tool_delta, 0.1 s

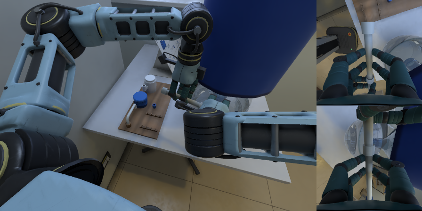R 171 338 281, 43 59 69, 31 -81 50, 8, tips 18 -13 129, 19 11 130, -19 11 130, -19 -13 130. L 79 333 337, 0 100 -1, 56 1 83, 9, tips 19 11 129, 19 -14 130, -19 -12 130, -19 13 130. Base. Head 35 48. Camera 1312, 0 74 67, 100 0 0

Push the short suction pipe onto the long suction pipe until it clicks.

R502500500500500500492t500529482i500459466m500459466r500543465 L477500500500500501491t500472482i500542468m500542466r500459467 B500500500
